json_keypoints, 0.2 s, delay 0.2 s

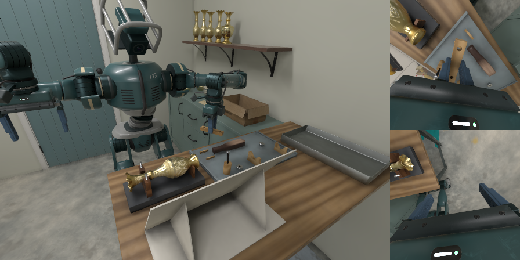R 349 -350 1117, 0 0 -100, 0 -100 0, 110. L 389 227 1011, -1 0 -100, -53 85 1, 21. Base. Camera 978 -179 1379, -78 42 -46, 47 88 2
{"right": {"points": [349.0, -349.7, 1236.9, 349.0, -284.8, 1116.8, 349.0, -414.8, 1117.0]}, "left": {"points": [389.7, 226.8, 1130.5, 378.1, 244.5, 1010.7, 399.9, 210.0, 1010.4]}, "base": [0.0, 0.0, 0.000]}

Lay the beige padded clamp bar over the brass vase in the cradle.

{"right": {"points": [349.1, -349.9, 1237.1, 349.1, -284.9, 1117.1, 349.1, -414.9, 1117.1]}, "left": {"points": [411.6, 125.4, 1126.2, 407.3, 135.1, 1006.3, 414.0, 116.1, 1006.2]}}
